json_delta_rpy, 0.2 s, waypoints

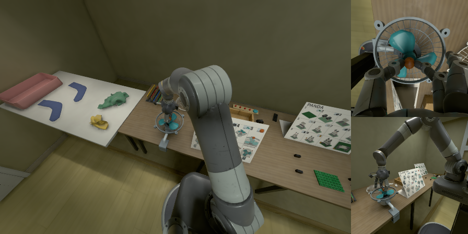R 489 390 163, 0 0 -100, 100 4 0, 21, tips 0 -24 175, 30 98 175, 0 21 177, -30 103 173. Base. Camera 11 181 850, 58 20 -79, 32 -95 0

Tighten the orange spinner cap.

{"arm": {"position": {"x": -0.1, "y": 1.0, "z": 1.0}, "rotation": {"roll": 0.0, "pitch": 0.0, "yaw": -26.5}, "grip": 0.04, "thumb": {"thumb_x": 0.0, "thumb_y": 14.0, "thumb_z": -5.0}, "index": {"index_x": 0.0, "index_y": -2.0, "index_z": 1.0}, "middle": {"middle_x": 0.0, "middle_y": -18.0, "middle_z": -7.0}, "ring": {"ring_x": 0.0, "ring_y": -1.4, "ring_z": 0.7}}}
